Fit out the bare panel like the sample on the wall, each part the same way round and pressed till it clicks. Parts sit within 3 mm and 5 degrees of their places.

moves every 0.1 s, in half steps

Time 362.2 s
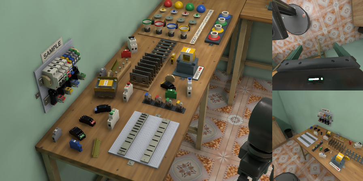C539 R566692387500600500433500426110e637605440

R502498502
B504500503
B513499510
B526499520
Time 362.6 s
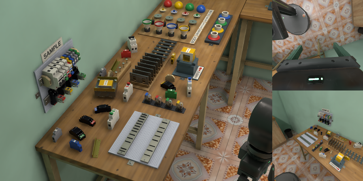C539 R566692387500600501434500425110e635605442

B538498530
B548498538
R499500504 B555498543
R500500502 B560499546
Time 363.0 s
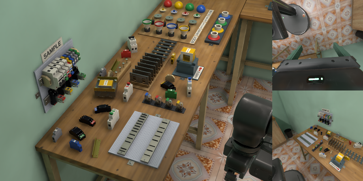C539 R557692392500600500444500417110e621605452

B561499548
B560499547
B555498544
B549498539
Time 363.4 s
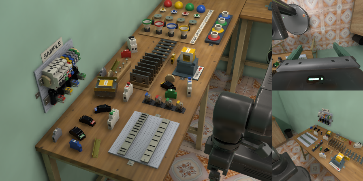C539 R546692394500600500456500410110e601605464

B540498532
B529499523
B516500513
hold
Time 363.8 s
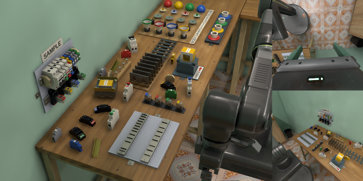C539 R541692395500600500462500408110e590605468

hold
hold
hold
hold
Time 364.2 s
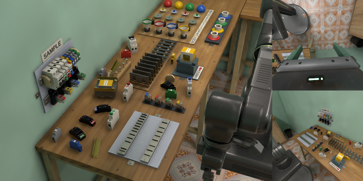C539 R542692395500600500462500408110e591605468

hold
hold
R486504518500506500500
R470512537500514500500
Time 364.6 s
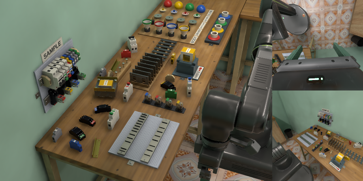C539 R541692396500600500460500408110e590605469

R451520562498524500500
R435528581498532502500
R427530590500534502500
R425530589500536500500
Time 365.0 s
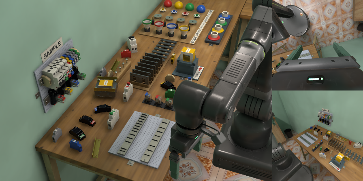C539 R525699414500600499438499421110e588604473

R425530589500536502500
R427530590500536502500
R427530590500536502500
R425532589500536502500
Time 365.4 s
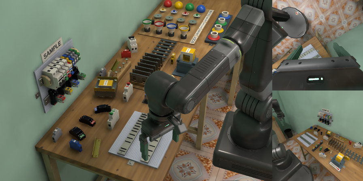C539 R511705431499600498421498439110e582605474

R425532589502534502500
R427530590502534502500
R427530590500536502500
R425530589500536502500
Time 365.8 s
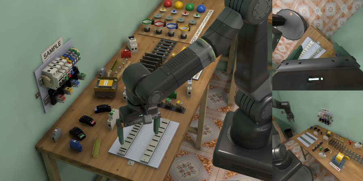C539 R492713452498600498406498466110e572607475

R425530589502536502500
R425530589502536502500
R427532590502536502500
R427532590502536502500
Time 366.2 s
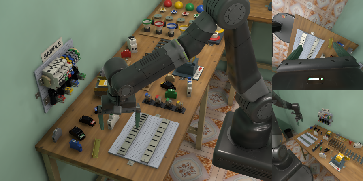C539 R477719469497600499401497489110e557612477

R425530589502536502500
R425530589502534502500
R428530588500534502500
R430530588499536504500
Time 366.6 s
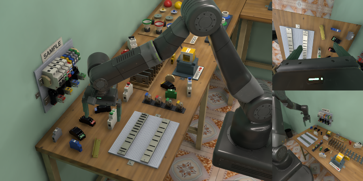C539 R460726489497600500401497516110e541619483

R430534588501536504500
R433540583502532502500
R444556569502526500500
R459566551502520502500
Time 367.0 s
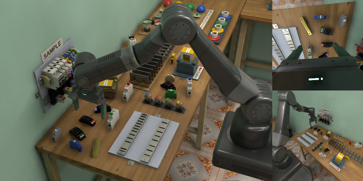C539 R444738508496600502409496542110e526631490

R476556528502512502500
R492538511
R500518502
hold
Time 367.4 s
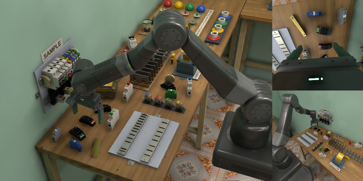C539 R442746510495600502411495545110e520637492

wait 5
R504498501
hold
R504496501
hold
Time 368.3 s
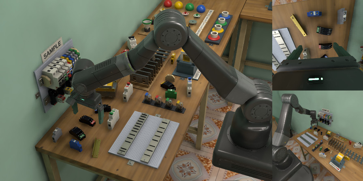C539 R442746510495600503411495545110e521636492

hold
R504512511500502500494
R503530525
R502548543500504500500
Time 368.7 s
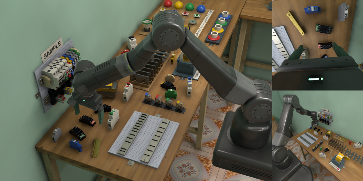C539 R442750514495600503411495546104e519638493

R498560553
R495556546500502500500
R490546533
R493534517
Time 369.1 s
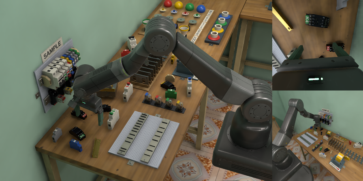C539 R440760523495600503412494547104e513646498

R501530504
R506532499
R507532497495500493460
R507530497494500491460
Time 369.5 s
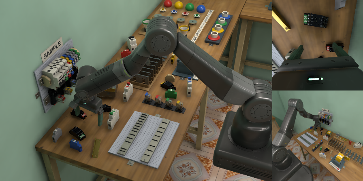C539 R440762523492600505412491547103e513646498

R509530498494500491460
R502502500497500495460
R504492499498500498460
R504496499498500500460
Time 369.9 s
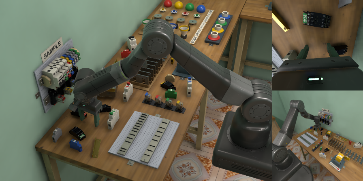C539 R440765523495600503412494547055e511648499

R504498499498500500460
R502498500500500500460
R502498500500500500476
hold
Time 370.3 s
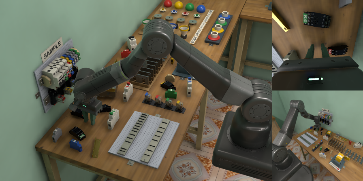C539 R440765523495600502412495547024e511648499

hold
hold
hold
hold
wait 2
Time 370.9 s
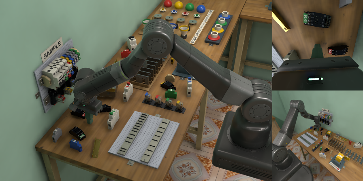C539 R440765523495600502412495547000e511648499

R504492503504484499540
R504486503509464496540
R505480505516440493540
R505476507522420494540
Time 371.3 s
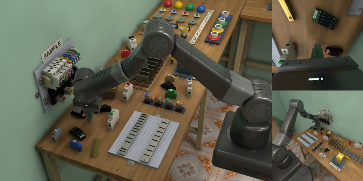C539 R440762524497599510401496514011e512647497

R500474510523412496540
R495476513522410500521
R485482524522410504500
R478488530519412506500
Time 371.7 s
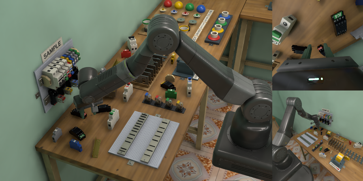C539 R438757528484597521416498447042e515643495

R473492532517416509500
R474492528514424511500
R482492519511446508500
R492494511505468505500
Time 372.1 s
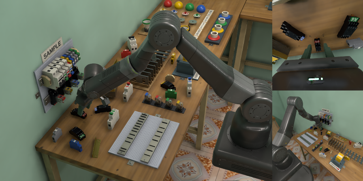C539 R433756533469593518449500414042e517641499

R497496506502484502500
hold
hold
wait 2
R497518504
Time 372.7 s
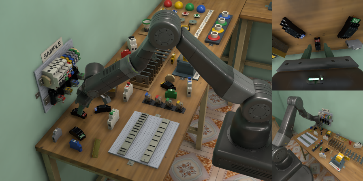C539 R432756533467593517455500411042e517641500

R491534506
R488534508
R491526504500500502460
R495514503500500502460
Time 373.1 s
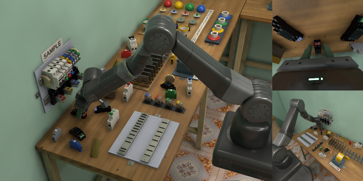C539 R430763535467593517455500411042e513646501

R500506502500500500460
hold
R502498500500500500468
hold
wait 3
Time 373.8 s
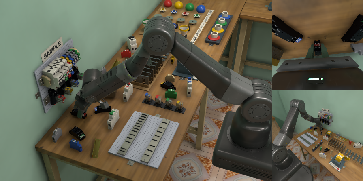C539 R429764535467593516455500411022e512647501

R509484496
R517474485
R532480461
R544492441
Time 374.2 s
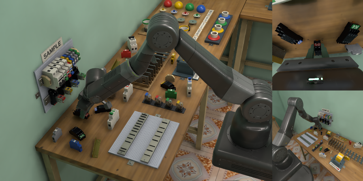C539 R434761529467593517455500411022e516643499

R548498434
R545500437
R533506457500500500500
R519514477
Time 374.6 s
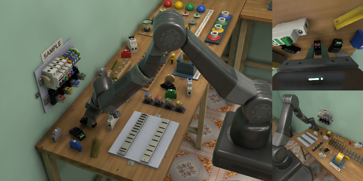C539 R442761518467593517455500411022e520638492

R508516491
R502514498
hold
R502500500
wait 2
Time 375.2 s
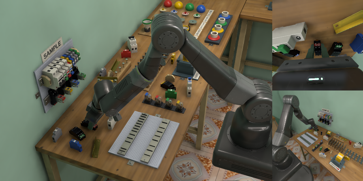C539 R443764517467593517455500411022e518639492

R502500500500500500513
hold
hold
hold
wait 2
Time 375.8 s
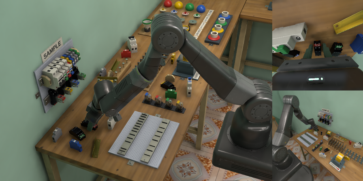C539 R443765517467593517455500411035e518639492

hold
hold
R502474500
R502452500500502500540
R504452503498516498540
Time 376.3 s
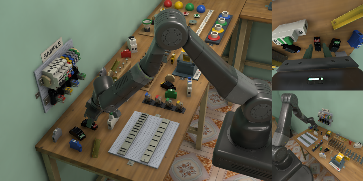C539 R443760517467593517454500411035e521636491

R501466504495532495540
R499482506490556490540
R498492508487578485529
R499496506482588486500
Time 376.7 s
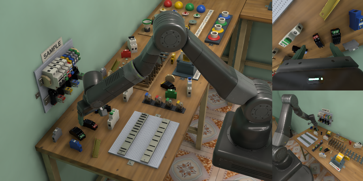C539 R442755518485597521417499444085e520637491

R497496504482590490500
R497496504479590494500
R496496501478588498500
R496494501480584500500
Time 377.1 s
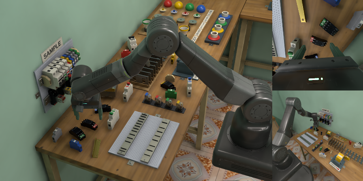C539 R441754518500600509400500510085e515643493

R494494501481576502500
R496496501487554504500
R498498502493532505500
R500498500495516503500
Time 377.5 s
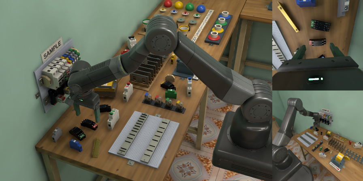C539 R440754519500600501410500544085e514644497

hold
R502498500500500500500
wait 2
R502514500
R502530500
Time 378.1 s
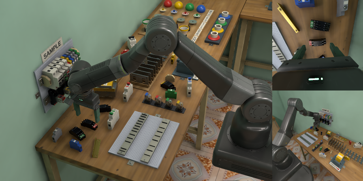C539 R440755519500600500411500546085e514645497

R502540500
R502542500
R502534500
R502522500500500500460
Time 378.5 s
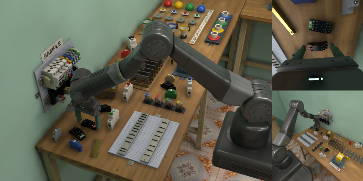C539 R439764519500600500411500546085e511649497

R502510500500500500460
R502502500500500502460
hold
R502498500500500500500
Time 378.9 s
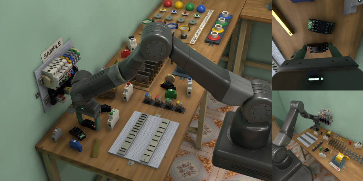C539 R440766519500600500411500546077e510650497

R502498500500500500460
R502498500500500500490
R502498500500500500490
R502498500500500500490
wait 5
R502474500
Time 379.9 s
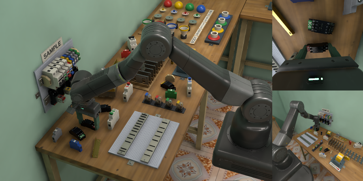C539 R439765519500600500411500546071e510650497

R502444500
R504412499
R509390496
R528388483
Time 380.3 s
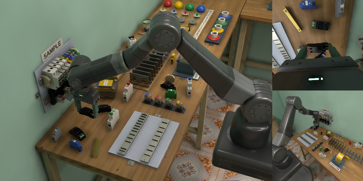C539 R441745518499600500411500546071e517641497

R551404467500498500500
R575436449
R591468438500498498500
R600490434500496498500
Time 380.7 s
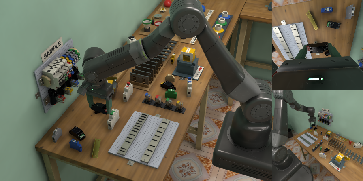C539 R458733506500600500410499544071e533625491

R603498432
R603498430498498500500
R603498430498498500500
R603500432
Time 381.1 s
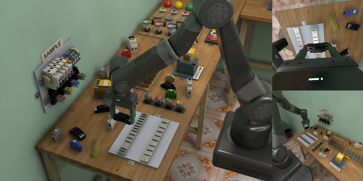C539 R481733491499600500409499542071e549615485

R600506434500498500500
R593528439500496500500
R582554447
R554580464
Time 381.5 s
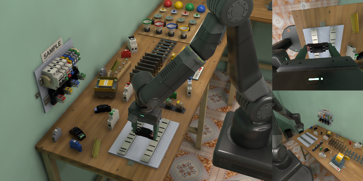C539 R500742478499600501409499541071e559610479

R526590483
R509574496
R504546501498500500500
R502520500
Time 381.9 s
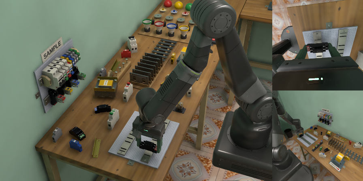C539 R502756477500600500409500541071e548616475

hold
hold
hold
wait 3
R500512502
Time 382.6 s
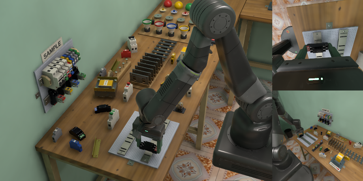C539 R502756477500600500409500541071e548617474

R498524502
R500524500
R502520500
R502520500
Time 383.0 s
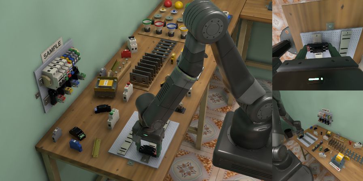C539 R502762477500600500409500541071e543620473

R502520500
R502524502
R502530502
hold
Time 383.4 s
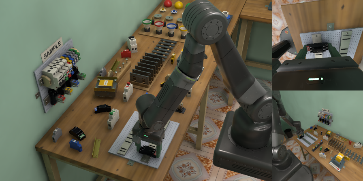C539 R502762477499600500409500541071e542621473

hold
R502522502
R502512502
R502502502
R502496502
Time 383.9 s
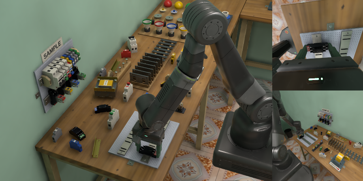C539 R502762477500600500409500541071e542620473

R502494502
hold
hold
R502496502500500500510
R502498502500500500508
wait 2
